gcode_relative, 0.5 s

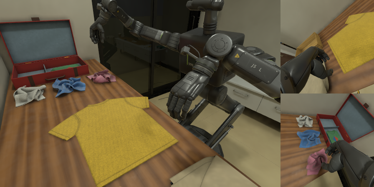R 499 -467 269, 2 21 -98, 69 -70 -14, 35, tips 15 22 124, 21 71 126, 4 72 125, -12 72 122, -28 73 109. L 489 239 163, 0 0 -100, -100 0 0, 34, tips 15 -22 124, 21 -71 126, 4 -72 125, -12 -72 122, -28 -73 109. Base. Camera 823 513 471, -47 -72 -51, -84 55 0

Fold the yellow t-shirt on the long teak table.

T1 G91 G1 X-14.4 Y103.7 Z-32.5 A-4.0 B-0.4 C14.2 S29.9
T1 M100 (thumb) 0.0 2.7 0.0
T1 M100 (index) 0.0 0.1 -0.3
T1 M100 (middle) 0.0 -1.0 -0.5
T2 G91 G1 X1.4 Y-9.3 Z-26.9 A0.0 B0.0 C0.0 S29.8
T2 M100 (thumb) 0.0 -2.7 0.1
T2 M100 (index) 0.0 0.8 -0.2
T2 M100 (middle) 0.0 1.2 -0.5
